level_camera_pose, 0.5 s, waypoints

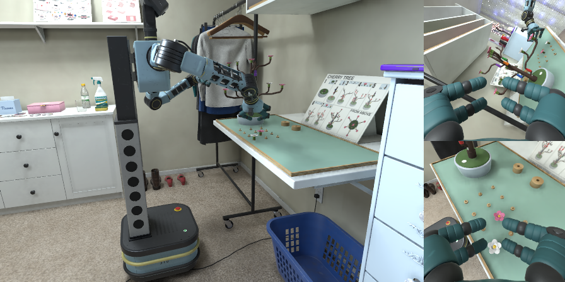R 189 243 1164, 25 69 68, 94 0 -34, 21, tips 19 -19 109, 19 18 109, -19 19 109, -19 -19 109. L 0 76 1697, 66 -18 -73, -21 89 -40, 20, tips 19 18 109, 19 -18 109, -19 -19 109, -19 19 109. Base. Camera 1168, -1 29 96, 100 3 0
R547561541525569568594500466021t500500500i500500500m500500500r500500500 L500519674566482427479589460020t500500500i500500500m500500500r500500500 B500500500

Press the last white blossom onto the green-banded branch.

R545573534527571565592499462021 L500519674566482427479589460021t500501499
